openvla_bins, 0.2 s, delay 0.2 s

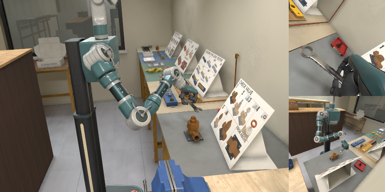R 253 51 1471, 9 96 26, 94 -17 29, 6, tips 18 32 106, 18 60 108, 7 45 63, -10 42 56, -22 41 51. Base. Camera 684, -6 -94 -34

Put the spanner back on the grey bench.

130 132 133 126 103 118 0 128 128 128 128 128 128 128 128 128 128 128 128 128 128 128 128 128 128
